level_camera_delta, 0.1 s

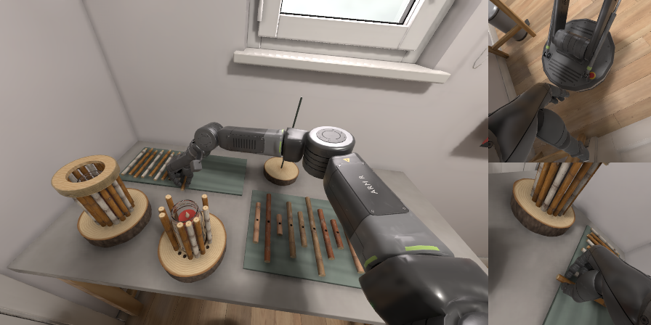R -181 464 409, 0 100 0, -100 0 4, 1, tips 14 36 125, 15 60 126, 7 43 70, -10 40 62, -22 40 56. L -298 632 -65, -48 88 -4, -88 -48 2, 96, tips 15 12 123, 21 -106 124, 4 -106 125, -13 -107 122, -28 -104 102. Base. Head -24 32. Camera 1271, 5 65 76, 100 -7 0

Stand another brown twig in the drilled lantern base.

R500500500500500500507t501494500i499504500m500500502r500500502l500500502 L500500500 B500500500
